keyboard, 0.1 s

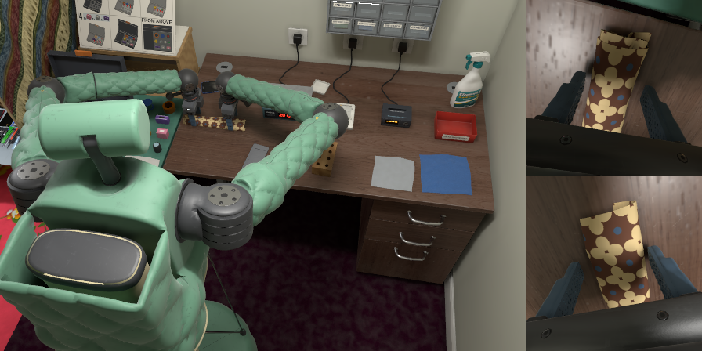R -198 1482 1363, 0 100 0, -19 0 -98, 72. L -353 1481 1387, 0 100 1, 18 -1 98, 62. Base. Camera 1673, -4 81 59, 100 5 0

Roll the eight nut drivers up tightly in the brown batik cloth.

R> f3 L> f3 s1
